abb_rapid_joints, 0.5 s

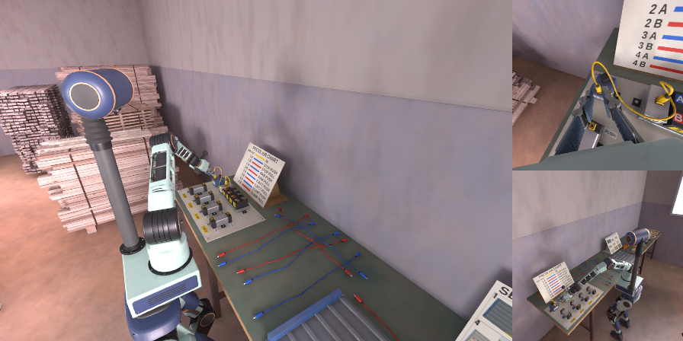R joints -75 57 -14 71 -40 20 69, 429 689 121, 57 42 -71, 59 -81 0, 21. Torso joints 369. Base. Camera -15 -695 818, 45 78 -43, 86 -50 -2
MoveAbsJ [-75.0,56.5,-13.8,70.5,-40.0,19.5,69.3], vmax, fine, tool0;
g_MoveTo 20.8;
Set_torso [368.6];
Set_base [0.0,0.0,0.0];

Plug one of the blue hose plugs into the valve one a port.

MoveAbsJ [-50.8,44.1,17.2,75.4,-29.9,33.4,29.2], vmax, fine, tool0;
g_MoveTo 30.8;
Set_base [0.0,-0.2,0.0];
